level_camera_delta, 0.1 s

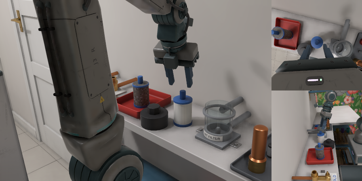R 110 305 800, 16 94 29, 87 0 -50, 45. Camera 449, -2 38 93, 100 6 0

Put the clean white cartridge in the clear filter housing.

R502507503
